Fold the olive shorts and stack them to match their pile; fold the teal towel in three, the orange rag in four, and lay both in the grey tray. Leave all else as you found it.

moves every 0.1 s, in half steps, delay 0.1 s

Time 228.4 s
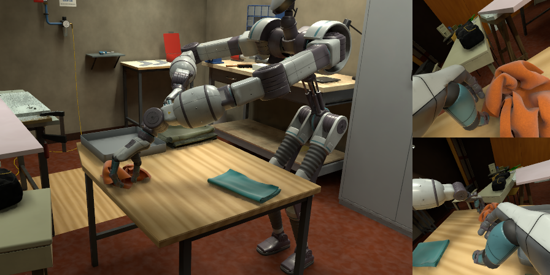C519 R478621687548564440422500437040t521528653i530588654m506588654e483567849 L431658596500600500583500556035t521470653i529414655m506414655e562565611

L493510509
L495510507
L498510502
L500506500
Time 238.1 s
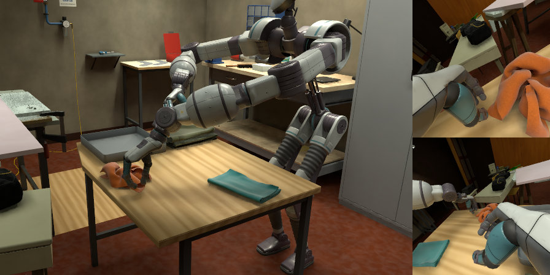C519 R478621687548564440422500437040t521528653i530588654m506588654e483567849 L443655587500600500583500556028t521466653i531417656m505418655e574561601

hold
Lt500502500
Li499500499
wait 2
L502500500
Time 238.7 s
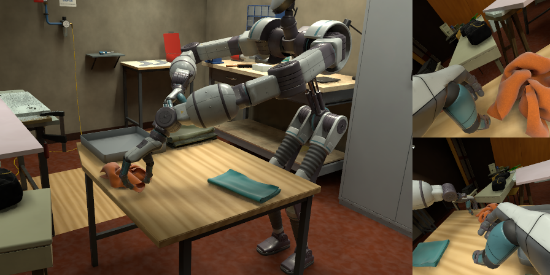C519 R478621687548564440422500437040t521528653i530588654m506588654e483567849 L443655587500600500583500556048t521477653i529408654m505408654e574561601

L502500502498502500500
L502500504498504502500
L501500506
L503500506500504502500
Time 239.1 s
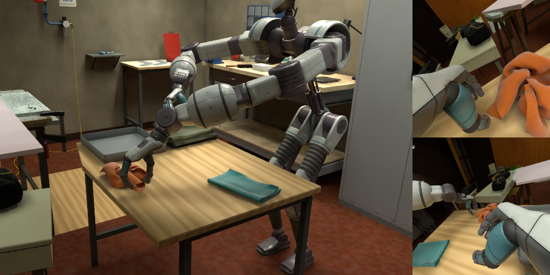C519 R478621687548564440422500437040t521528653i530588654m506588654e483567849 L443654587499600499584501555048t521477653i529408654m505408654e574561600

L501500508498504502500
L501502508498504502500
L501504508498504502500
L501504508500504502500
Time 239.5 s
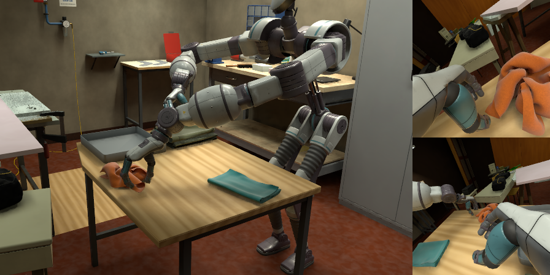C519 R478621687548564440422500437040t521528653i530588654m506588654e483567849 L443655589498600498585503553048t521477653i529408654m505408654e576561600

L499506510500504502500
L499510510498504502500
L499514510498504502500
L499514510
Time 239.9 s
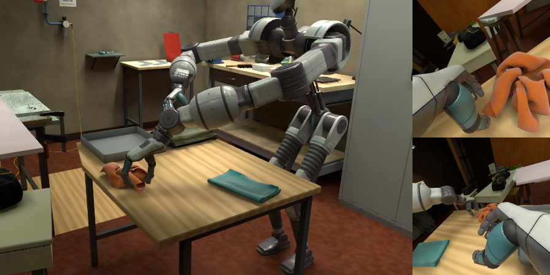C519 R478621687548564440422500437040t521528653i530588654m506588654e483567849 L443656591496600498586505550048t521477653i529408654m505408654e576562599

L499512508500502500500
L499512506500502500500
L498514504
L498512502
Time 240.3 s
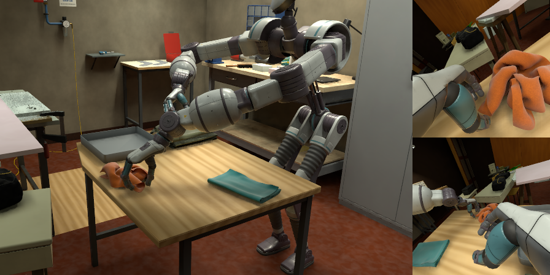C519 R478621687548564440422500437040t521528653i530588654m506588654e483567849 L443659592496600498587505549048t521477653i529408654m505408654e576564600

L498510502
L498508502e496498502
L500510502
hold
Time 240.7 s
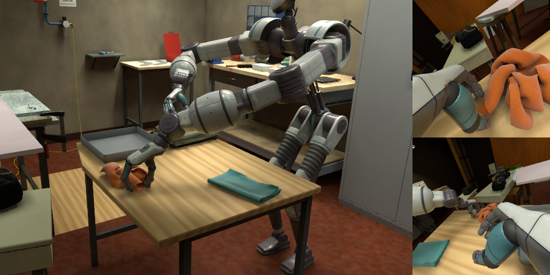C519 R478621687548564440422500437040t521528653i530588654m506588654e483567849 L443661593496600498587505549048t521477653i529408654m505408654e575564601

hold
hold
Lt501498500i500502500m500503500
L500508500t501496500i500501500m500501500
Lt502487498i500507499m501504499
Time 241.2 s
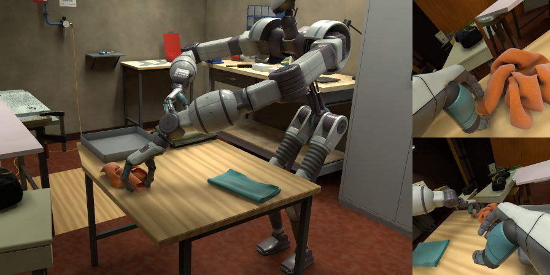C519 R478621687548564440422500437040t521528653i530588654m506588654e483567849 L443661593496600498587504549047t520476653i529409654m505409654e575564601

L498510500t502481497i500510499m501505499
L498508500t503475494i500515497m500508498
Lt503475493i500516496m500510498
L500504500500500500500t502481494i500514496m500510498
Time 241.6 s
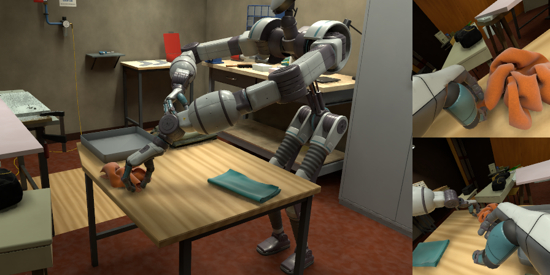C519 R478621687548564440422500437040t521528653i530588654m506588654e483567849 L442662593496600498587504549014t523454649i529423652m506416653e575565601

L500500500i500510498m500508499
Lt500491498i500510498m500506499
L498502500t501490497i500511497m500505499
Lt501488496i500513496m500505499
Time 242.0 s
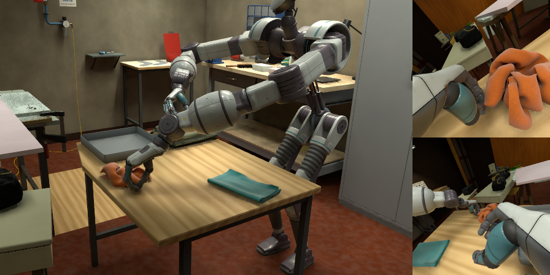C519 R478621687548564440422500437040t521528653i530588654m506588654e483567849 L442661593496600498587504549000t524446647i529427652m506426651e575565601

Lt500491498i500511497m500504501
L500504502t499496499i500509498m500501501
Lt499499501i500507499m500499502
L500504500t500502501i500504499
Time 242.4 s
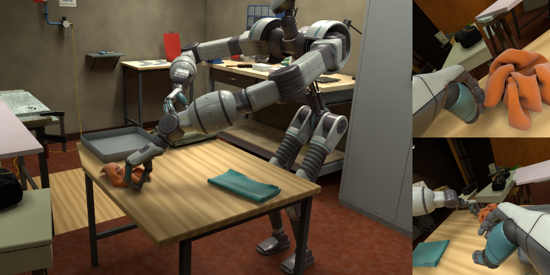C519 R478621687548564440422500437040t521528653i530588654m506588654e483567849 L442662594496600498587505549000t522446649i530428653m506430652e574565601

Lt500504502i500502500m500498502
Lt500505502i500501500
Lt500505502i500499501
Lt500505502
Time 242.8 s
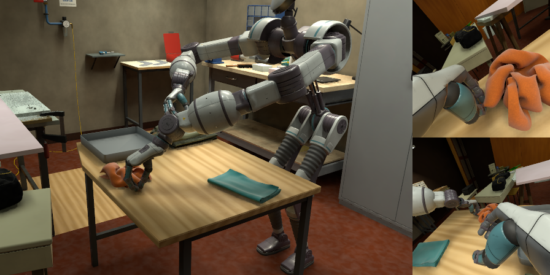C519 R478621687548564440422500437040t521528653i530588654m506588654e483567849 L442661593496600498587505549001t522450651i530429653m506428653e574565601

Li500498501
hold
Lt499504501
hold
Lt500496499i500505498m500502499
Lt502486495i499511496m500506498
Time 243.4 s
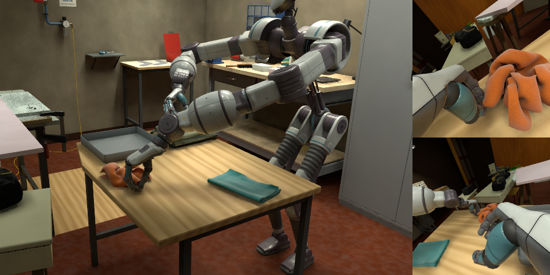C519 R478621687548564440422500437040t521528653i530588654m506588654e483567849 L442661593496600498587505549003t522452651i530428654m506428654e574565601

Lt503476490i499517493m500509496
L500504500t503477490
Lt504477490i500517493
Lt504477490
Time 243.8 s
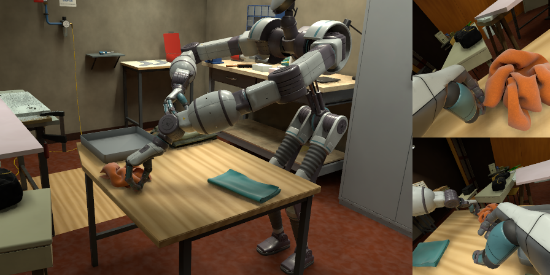C519 R478621687548564440422500437040t521528653i530588654m506588654e483567849 L442661594496600498587504549000t521449651i530430653m506436650e574565601

Lm500502500
Li498518493
Lt504479491
Lt505479491i498519493m501503499
Lt505478490
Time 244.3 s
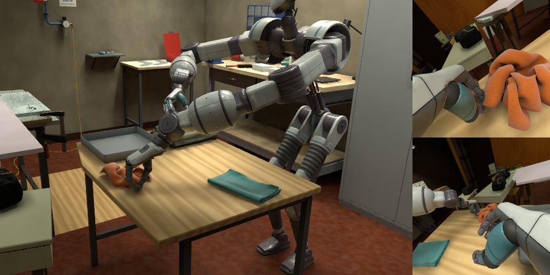C519 R478621687548564440422500437040t521528653i530588654m506588654e483567849 L442661594496600498587505549000t520446650i530430654m506436651e574565601

Li499519492
hold
Li500519492m500504499
L500506500500500498500
hold
L500506500t505478490i498519492
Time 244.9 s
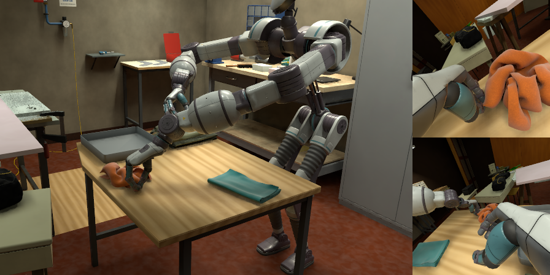C519 R478621687548564440422500437040t521528653i530588654m506588654e483567849 L442661594496600498587504549000t520446650i531431654m506437651e574565601

hold
hold
L502500500
L502494500t506478491
L500486500
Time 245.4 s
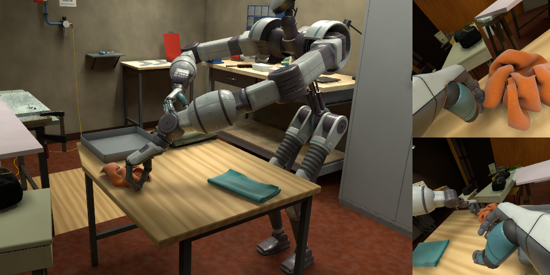C519 R478621687548564440422500437040t521528653i530588654m506588654e483567849 L442661594496600498587504549000t519446650i531431654m506436652e574565601

L500478502
L500474504t506477490i498520491m500505498
L500474504
L500478502
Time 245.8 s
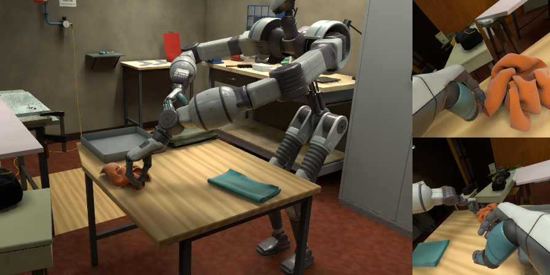C519 R478621687548564440422500437040t521528653i530588654m506588654e483567849 L442656594496600498587504549000t519445650i529431654m506436652e575563600

L500482502e502484496
L500488502m501506497
L500494500
hold
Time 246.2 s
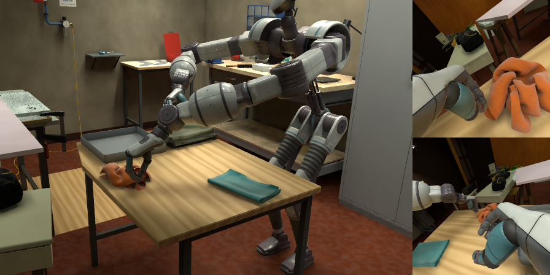C519 R478621687548564440422500437040t521528653i530588654m506588654e483567849 L442653595497600498587504549000t519444650i529434653m506436652e576560599

hold
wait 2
Lt504488494i501509496m500499500
Lt502516502i502486502m499481503
Lt502535504i501472503m499465504
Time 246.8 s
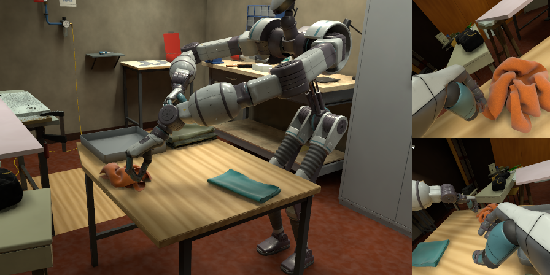C519 R478621687548564440422500437040t521528653i530588654m506588654e483567849 L443653594497600498587504549000t519444650i529434653m506435652e576560599

Lt501540504i501466502m499463502
Lt500533500i500475500m500477499
Lt500517499i500486499
hold
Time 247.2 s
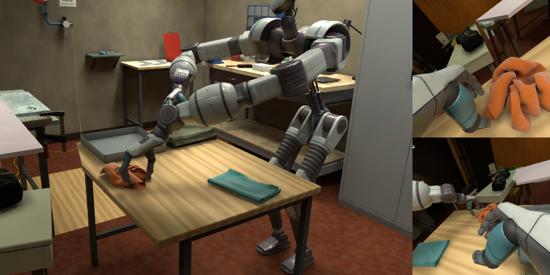C519 R478621687548564440422500437040t521528653i530588654m506588654e483567849 L443653594497600498587504549064t521483654i531400656m505396655e576560599

Lt500502500
hold
Lt500499500i499500499m500501500
L498498500
L498498500500498500500
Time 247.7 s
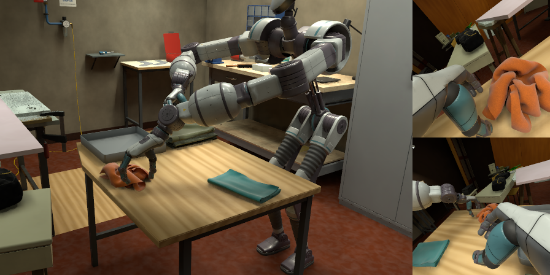C519 R478621687548564440422500437040t521528653i530588654m506588654e483567849 L443653594497600498587504549075t521490653i530395655m506394654e576560599

L496496502
L496496502500498500500
L494496503500496500500
L494496503
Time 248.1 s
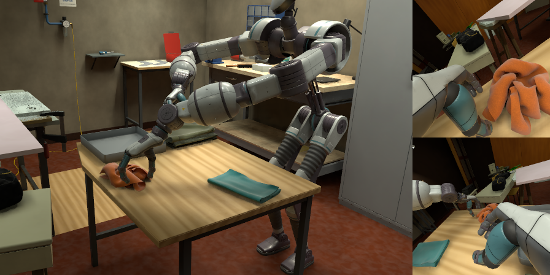C519 R478621687548564440422500437040t521528653i530588654m506588654e483567849 L442652595497600498586504550074t521489653i530395654m506395655e575560599

L496496502500496500500
L496498502500496500500
L494500505502496500500
L494500505500496500500
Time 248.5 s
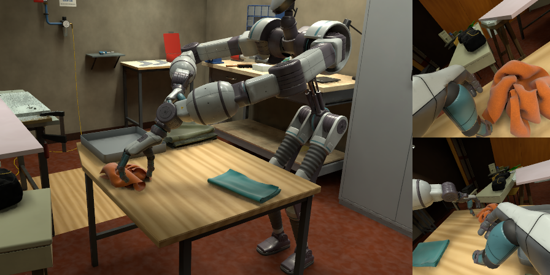C519 R478621687548564440422500437040t521528653i530588654m506588654e483567849 L441652595497600498585504553074t521489653i530394654m506395655e574560600

L496500502500496500500
L496502502500496498500
L496504502500496498500
L496504504500496500500
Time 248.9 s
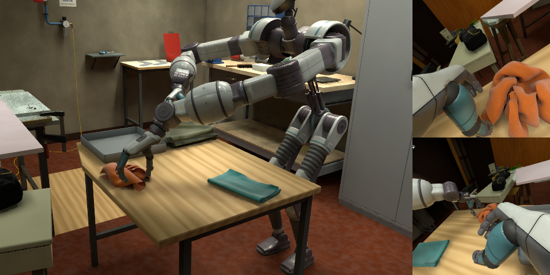C519 R478621687548564440422500437040t521528653i530588654m506588654e483567849 L440652596498600498583503555074t521489653i530394654m506395655e573560601

L496504504500496500500
L496504504500496500500
L496506504
L496506502500498500500
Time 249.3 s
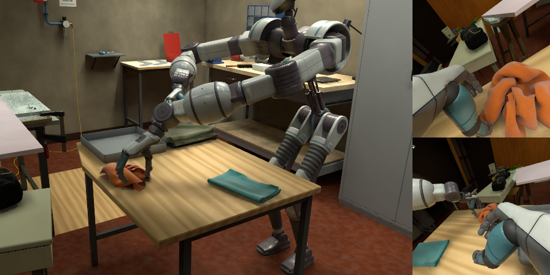C519 R478621687548564440422500437040t521528653i530588654m506588654e483567849 L439653597497600498582503558074t521489653i530394654m506395655e571561602

L496506502500498500500
L498504502500496500500
L500506502
L500508502
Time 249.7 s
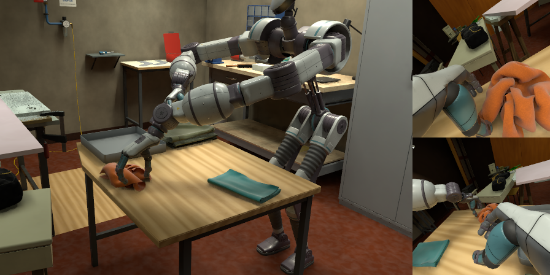C519 R478621687548564440422500437040t521528653i530588654m506588654e483567849 L439654598498600498580503559074t521489653i530394654m506395655e570562603

L498512500e494500505
L498514500
L498514502
L500516502
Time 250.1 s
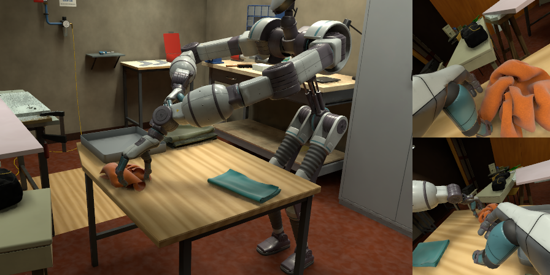C519 R478621687548564440422500437040t521528653i530588654m506588654e483567849 L438657598498600498580503559074t521489653i530394654m506395655e569562604

L498516502
L498516502
L498514502
L500512500
